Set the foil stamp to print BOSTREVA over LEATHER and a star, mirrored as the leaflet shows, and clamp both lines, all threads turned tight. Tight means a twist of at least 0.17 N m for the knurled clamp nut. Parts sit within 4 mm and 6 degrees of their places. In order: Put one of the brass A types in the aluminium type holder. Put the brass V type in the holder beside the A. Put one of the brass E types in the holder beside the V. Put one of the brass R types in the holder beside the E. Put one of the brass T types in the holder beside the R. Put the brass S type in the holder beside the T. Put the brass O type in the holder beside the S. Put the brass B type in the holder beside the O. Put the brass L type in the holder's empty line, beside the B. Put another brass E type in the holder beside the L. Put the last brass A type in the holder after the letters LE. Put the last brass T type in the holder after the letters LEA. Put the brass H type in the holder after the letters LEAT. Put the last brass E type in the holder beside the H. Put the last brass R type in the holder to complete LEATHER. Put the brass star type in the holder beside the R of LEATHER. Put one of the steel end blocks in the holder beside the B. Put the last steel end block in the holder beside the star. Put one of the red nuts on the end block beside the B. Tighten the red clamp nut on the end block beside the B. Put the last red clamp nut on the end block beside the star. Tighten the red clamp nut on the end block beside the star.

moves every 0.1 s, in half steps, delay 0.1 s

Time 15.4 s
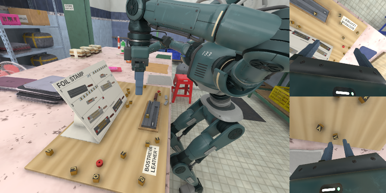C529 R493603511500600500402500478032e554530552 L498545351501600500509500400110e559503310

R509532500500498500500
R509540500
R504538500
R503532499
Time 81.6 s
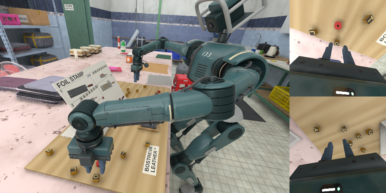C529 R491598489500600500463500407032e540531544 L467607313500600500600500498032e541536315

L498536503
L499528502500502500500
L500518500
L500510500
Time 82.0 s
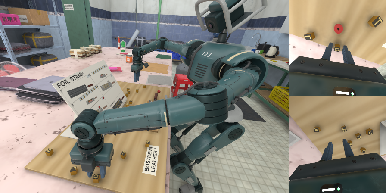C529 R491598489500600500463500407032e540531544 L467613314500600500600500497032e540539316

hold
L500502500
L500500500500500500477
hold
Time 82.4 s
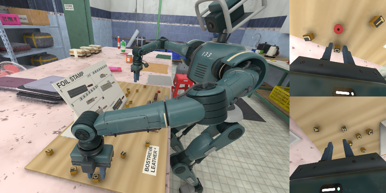C529 R491598489500600500463500407032e540531544 L467613314500600500600500497030e540539316

hold
hold
hold
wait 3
L500486500
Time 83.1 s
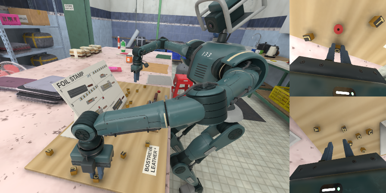C529 R491598489500600500463500407032e540531544 L467613314500600500600500497017e540539316

L501468503
L506448517
L517438539e519456483
L533448572500502500500e526456478
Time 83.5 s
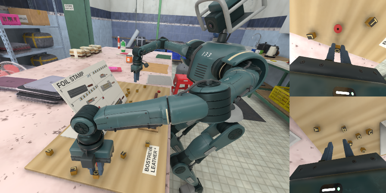C529 R491598489500600500463500407032e540531544 L468605316500600500600500497017e543533313

L546470597500504500500e525468480
L552486610501506498500e519476488
L553494613503508499500
L552498615503510499500
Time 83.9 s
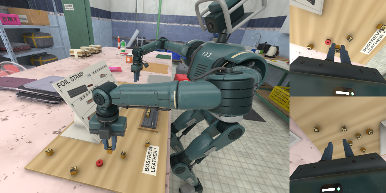C529 R491598489500600500463500407032e540531544 L478599337500600499600500493017e547527310

L552500615501510498500
L552502615501510498500
L552502615500510500500e476486526
L552502615503508499500e469486535
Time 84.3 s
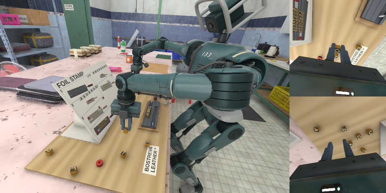C529 R491598489500600500463500407032e540531544 L490599362500600499599500486017e543525314

L552500615503506499500e465488542
L553502613e461494549
L553502613e458494559
L553502613e456492569
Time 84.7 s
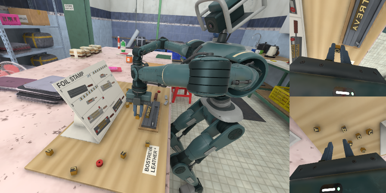C529 R491598489500600500463500407032e540531544 L503600390500600500598500482017e534523325

L552500612e458494575
L548500603e462496580
L544502589e469496575
L531500563
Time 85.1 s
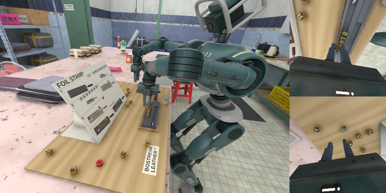C529 R491598489500600500463500407032e540531544 L512600410500600499598500482017e526522342

L519500540
L508500518
hold
hold
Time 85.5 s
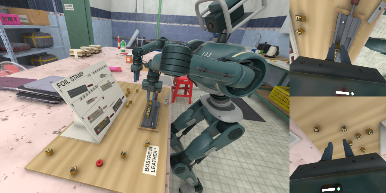C529 R491598489500600500463500407032e540531544 L516600418500600500598500483017e524522347

L502508508501502498500
L505516516501504498500
L504526514
L500530504
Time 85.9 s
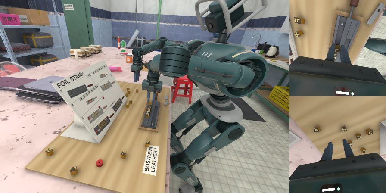C529 R491598489500600500463500407032e540531544 L516602420501600500598499481017e523524349

L500528500
L501522498
L500518500
L500514500
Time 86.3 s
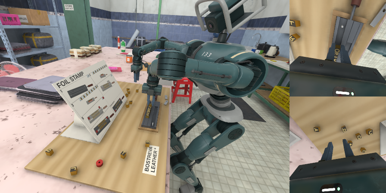C529 R491598489500600500463500407032e540531544 L516608420501600500598500481017e523527350

L499510497
L498508495
L500504496
hold
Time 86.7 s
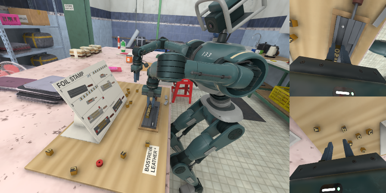C529 R491598489500600500463500407032e540531544 L516610419500600500598500481017e523528349

hold
L501504498500500500510
L501504498500500500508
hold
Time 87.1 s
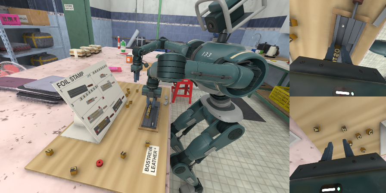C529 R491598489500600500463500407032e540531544 L516610419500600500598500481025e523528349

hold
L500496500
L500484500
L500470496
L498456471
